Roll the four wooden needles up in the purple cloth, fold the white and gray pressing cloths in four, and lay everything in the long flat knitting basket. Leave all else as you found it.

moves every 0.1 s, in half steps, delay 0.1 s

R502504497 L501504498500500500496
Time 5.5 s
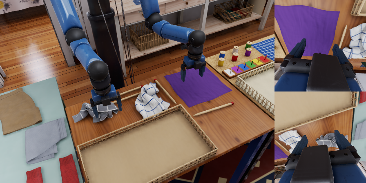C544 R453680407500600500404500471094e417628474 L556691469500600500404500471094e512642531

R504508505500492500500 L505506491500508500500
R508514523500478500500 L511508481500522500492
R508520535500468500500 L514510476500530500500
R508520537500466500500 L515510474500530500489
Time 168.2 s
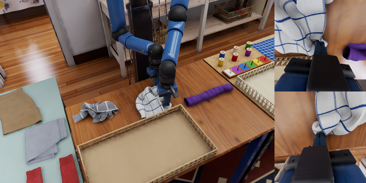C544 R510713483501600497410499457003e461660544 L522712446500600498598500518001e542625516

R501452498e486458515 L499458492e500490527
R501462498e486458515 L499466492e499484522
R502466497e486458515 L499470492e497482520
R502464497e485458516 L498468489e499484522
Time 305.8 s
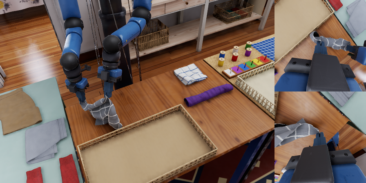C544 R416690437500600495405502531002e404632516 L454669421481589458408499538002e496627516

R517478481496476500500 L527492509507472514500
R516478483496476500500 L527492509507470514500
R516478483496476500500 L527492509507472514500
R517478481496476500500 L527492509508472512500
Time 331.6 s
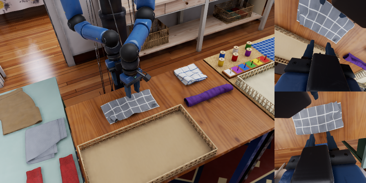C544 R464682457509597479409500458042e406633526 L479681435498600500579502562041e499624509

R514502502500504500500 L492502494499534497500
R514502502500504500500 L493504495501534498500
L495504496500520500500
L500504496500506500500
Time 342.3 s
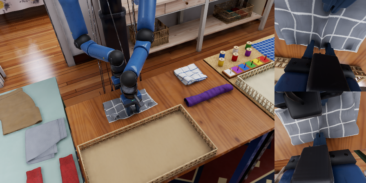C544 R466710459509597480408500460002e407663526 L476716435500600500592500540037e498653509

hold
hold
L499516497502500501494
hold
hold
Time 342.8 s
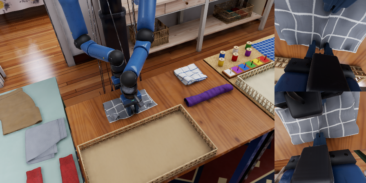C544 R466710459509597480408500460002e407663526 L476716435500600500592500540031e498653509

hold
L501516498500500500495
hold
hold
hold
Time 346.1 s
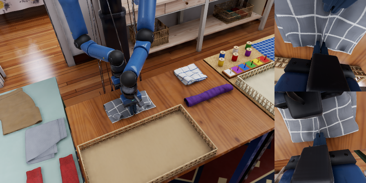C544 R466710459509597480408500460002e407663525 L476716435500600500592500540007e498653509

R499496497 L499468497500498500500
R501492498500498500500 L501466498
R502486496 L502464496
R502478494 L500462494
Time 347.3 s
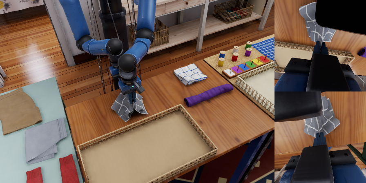C544 R467690455509597480409500460002e413662519 L478690432500600500591500541007e497650503

R509470469 L507470468
R509472469 L509472469
R507484479 L505484478
hold
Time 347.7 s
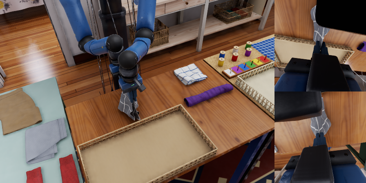C544 R469683449509597480409500460002e417660513 L480683426500600500591500541007e497647498

hold
hold
hold
hold
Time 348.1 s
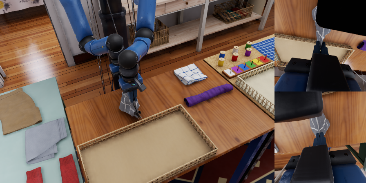C544 R469683449509597480409500460002e417660513 L479683426500600500591500541007e497647498

hold
hold
hold
hold
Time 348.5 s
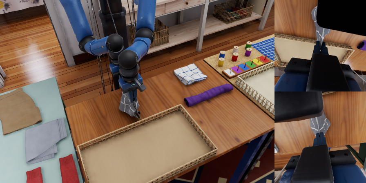C544 R469683449509597480409500460002e417660513 L480683426500600500591500541007e497647498

hold
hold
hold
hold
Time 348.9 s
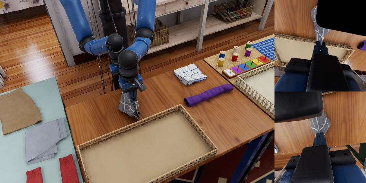C544 R469683449509597480409500460002e417660513 L479683426500600500591500541007e497647498

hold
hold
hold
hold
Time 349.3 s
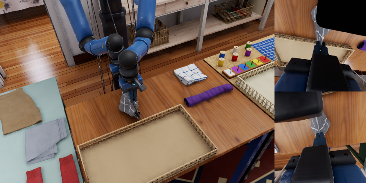C544 R469683449509597480409500460002e417660513 L479683426500600500591500541007e497647498

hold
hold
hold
R499502497500498500500 L502502496500498500500
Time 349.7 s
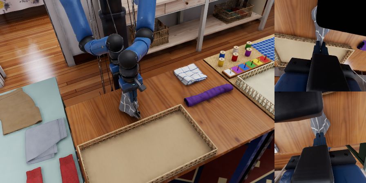C544 R469683449509597480409500460002e417660513 L480683426500600500591500541007e497647498

R497500492499490502500 L505500493499490502500
R493498486498482504500 L508498492498482504500
R492496482498478504500 L508496490498478504500
R492496482498478504500 L510496491498478504500
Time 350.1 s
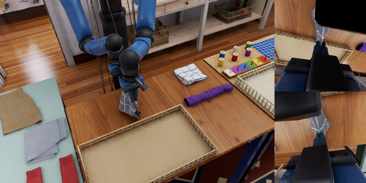C544 R468682448510597480413498451002e417660512 L481682425498600499587502549007e498647498

R490496483498478504500 L509496493497478503500
R492494484497478503500 L507496494497478501500
R492494482497478503500 L508494492499478502500
R493494480498476504500 L508494492498476504500
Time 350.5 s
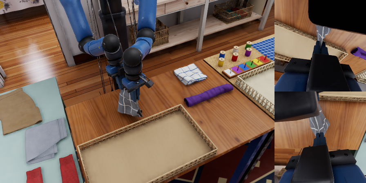C544 R466680444511597479424495435002e417659510 L483680424497600497576505565006e499647498

R493496480498476504500 L507496494498476504500
R492496482498478504500 L505498493498478504500
R492496482497478503500 L503496493497478503500
R493496480497478503500 L502494494497478503500
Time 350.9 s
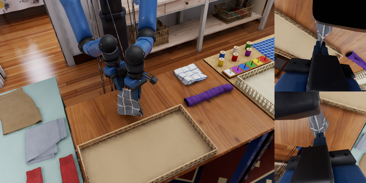C544 R464678440512597480437492423002e417659508 L484678424495600494563508577006e500647498

R493496480497478503500 L502494496497478503500
R495494481495478502500 L502496494495478502500
R496496479492478503500 L500498494493478501500
R494496478492478503500 L500498494493478501500
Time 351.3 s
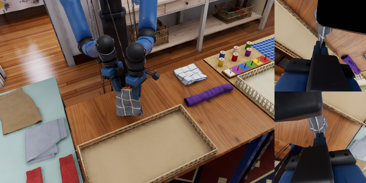C544 R462676437514597479449488415002e417658506 L484676423494599490550512586006e500649500

R494496478492478503500 L500496494492478503500
R494496478492478503500 L500496496492478503500
R494496478493478501500 L502496496492478503500
R495496476493476501500 L502496494493478501500
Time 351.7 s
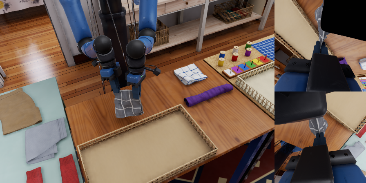C544 R461675432515596475465482408002e417658504 L484675423495598483535518592006e501650503

R497496475492476503500 L502496494493478501500
R497496477492478503500 L500496494492478503500
R495496476492478503500 L500496494494478504500
R497496475492478503500 L502496494494478504500
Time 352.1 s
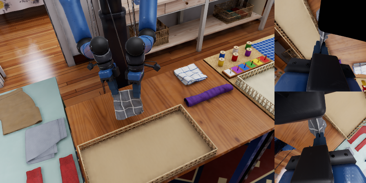C544 R460673428518594473482476405002e417657502 L485673422496597476518524595006e500651505

R498494473492478503500 L502494494493478501500
R499494471493478501500 L502496494493476501500
R500494470491478501500 L501494492491478501500
R500494468489478500500 L500494489490478498500
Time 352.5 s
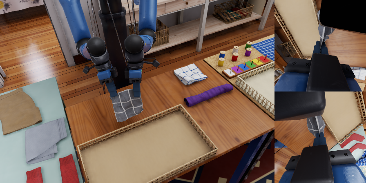C544 R459671422522593471499470405002e417656499 L485671422499596470500530596006e500652506

R501494466488478497500 L499494487488478497500
R502492464488478497500 L500492485488478497500
R503492462488478497500 L501492481488478497500
R505492461488478497500 L500492478488478497500
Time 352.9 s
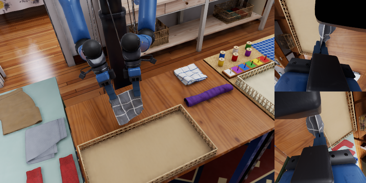C544 R460668415529590467514462409002e416655496 L485668419507592462485538591006e498652507

R506492459487478499500 L498492478488478497500
R505492457487478499500 L499492476487478499500
R505492457488478497500 L497492475487478499500
R506492459490478498500 L497492475490478498500
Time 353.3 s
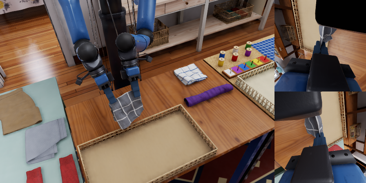C544 R460666407536586464529453416002e416653491 L485666415515588456471547583006e496652506

R504496474494486500500 L500496485494486498500
hold
hold
R501504498
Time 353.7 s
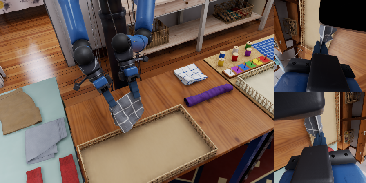C544 R461665402539585464535450421002e416652489 L485665413520587454464550579006e495651505

hold
hold
hold
R500506496 L500504496
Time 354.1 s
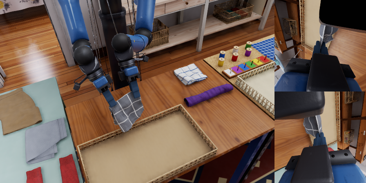C544 R461665403539585464535450421002e416652489 L485665413520586454465550579006e495651505

hold
R502504496
hold
hold
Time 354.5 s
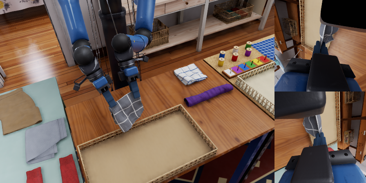C544 R461665403539585464535450421002e416652489 L485665413520587454465550579006e495651505

hold
hold
hold
hold
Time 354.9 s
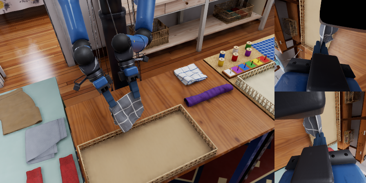C544 R461665402539585464535450421002e416652489 L485665413520587454465550579006e495651505

hold
B502500500
B508500500
B516500500
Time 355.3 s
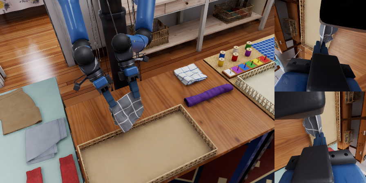C544 R461664402539584464535450421002e416652487 L485664412520586454465550579006e495651504

B524500500
B528500500
B528500500
B523500500
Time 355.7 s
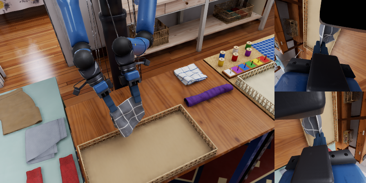C544 R463665391539585464535450421002e418652476 L487665402520587454465550579006e497651493

B517500500
B509500500
hold
hold
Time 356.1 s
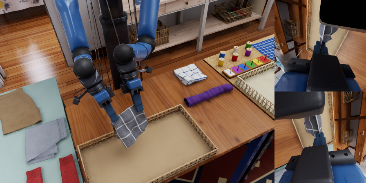C544 R464665385539585464535450421002e419652471 L488665395520587454465550579006e498651487

hold
hold
hold
B500500500
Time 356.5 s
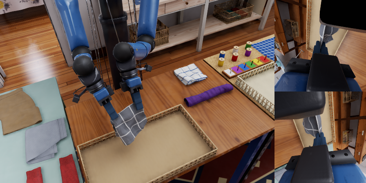C544 R464665386539585464535450421002e419652472 L488664396520586454465550579006e498651488

hold
R500502500
hold
hold
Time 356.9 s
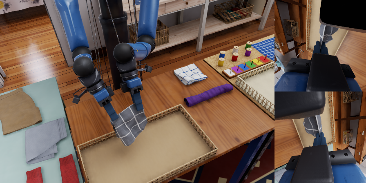C544 R464665386539585464535450421002e419652472 L488665396520586454465550579006e498651488

hold
hold
hold
hold
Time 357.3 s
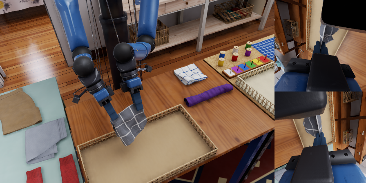C544 R464665386539585464535450421002e419652472 L488665396520587454465550579006e498651488

hold
R511506474498500499500 L510506476498500499500
R521510450494500498500 L518510451494500498500
R524514443494500498500 L522512442494500498500
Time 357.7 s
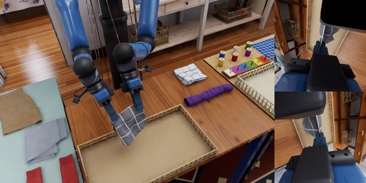C544 R465665382540584463535449422002e420650469 L489665393521586453465551578006e498650486

R523514445494500498500 L523514445494500498500
R522512448493500497500 L520514448493500497500
R520512452493500495500 L517514453493500497500
R518514456493500495500 L517514455494500498500
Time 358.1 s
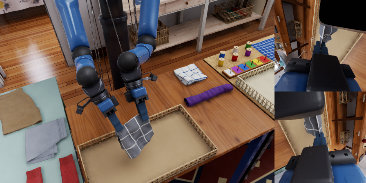C544 R470667371542581459534445424002e422646463 L494668381522583449466556576006e499647481

R518516458493500497500 L516516457494500498500
R518520458494500498500 L516518457494500498500
R518520456496500498500 L518520458494500498500
R518522458496500498500 L517522459494500498500
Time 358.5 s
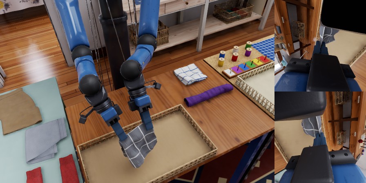C544 R474670362544579456532441426002e424642458 L498670373524581446467559574006e500644476

R517524459494500498500 L514524460
R515526463494500498500 L514526462496500498500
R515526465496500498500 L513524464494500498500
R513526469496500498500 L510526470494500498500
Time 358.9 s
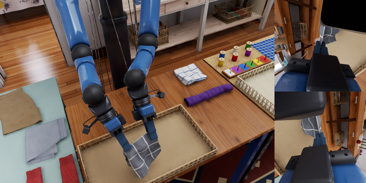C544 R477675355545576454532438428002e426637453 L501675365525578443468562571006e501640472

R511528474496500498500 L508528475
R509530478 L506530481498500499500
R506530481498500499500 L505530483
R504528484 L504528486
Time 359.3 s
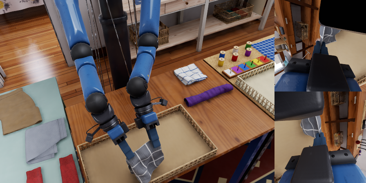C544 R479680350546575452531436430002e427634450 L503680361526577442468564570006e501639470

R503526488 L502524490
R502522494 L500520496
R501516498 L498514499
R498514506 L495514507
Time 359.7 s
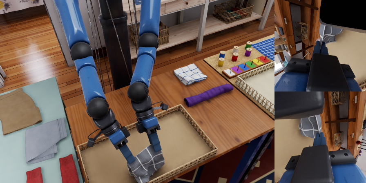C544 R479684350546575452531436430002e427634450 L503684360526577441468564570006e501639470

R496512509 L492512510
R493512512 L491510511
R493510512 L492510514
R495512513 L493510512
